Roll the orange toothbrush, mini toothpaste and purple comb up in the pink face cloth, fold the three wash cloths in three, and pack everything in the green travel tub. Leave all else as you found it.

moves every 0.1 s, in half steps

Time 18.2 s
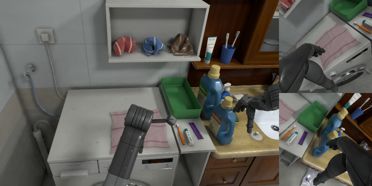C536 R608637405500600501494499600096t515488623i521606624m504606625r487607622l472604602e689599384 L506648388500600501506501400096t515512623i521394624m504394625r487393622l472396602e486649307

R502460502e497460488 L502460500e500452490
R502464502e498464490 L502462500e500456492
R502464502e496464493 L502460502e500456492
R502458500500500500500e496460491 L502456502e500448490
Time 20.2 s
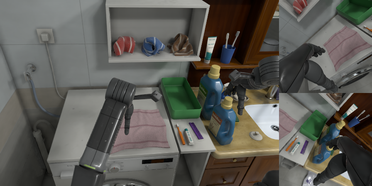C536 R592620410500600500494500600096t515488623i521606624m504606625r487607622l472604602e673581385 L491631393500600500506500400096t515512623i521394624m504394625r487393622l472396602e470626308

B519552500
B519554500
B519554501
B519552501
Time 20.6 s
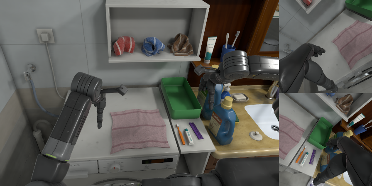C536 R568620417500600500494500600096t515488623i521606624m504606625r487607622l472604602e649581392 L466631400500600500506500400096t515512623i521394624m504394625r487393622l472396602e446626315

B518547500
B516542500
B512534500
B509526500
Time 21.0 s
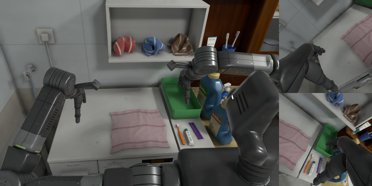C536 R548620424500600500493500600096t515488623i521606624m504606625r487607622l472604602e630581398 L446631406500600500506500400096t515512623i521394624m504394625r487393622l472396602e427625320

B506516500
B502506500
hold
hold
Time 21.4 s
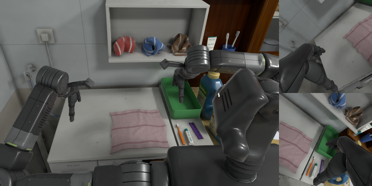C536 R545620424500600500494500600096t515488623i521606624m504606625r487607622l472604602e627581399 L443631407500600500506500400096t515512623i521394624m504394625r487393622l472396602e423625321

hold
hold
hold
hold
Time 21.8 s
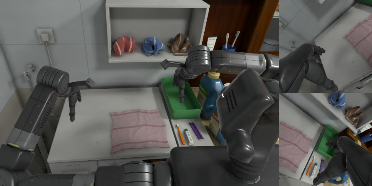C536 R544620424500600500493500600096t515488623i521606624m504606625r487607622l472604602e626581399 L443631407500600500507500400096t515512623i521394624m504394625r487393622l472396602e423626321

hold
hold
hold
hold
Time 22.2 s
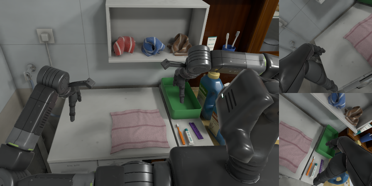C536 R545620424500600500494500600096t515488623i521606624m504606625r487607622l472604602e626581399 L443631407500600500506500400096t515512623i521394624m504394625r487393622l472396602e423626321

E493497
E472488
E441476
E407462
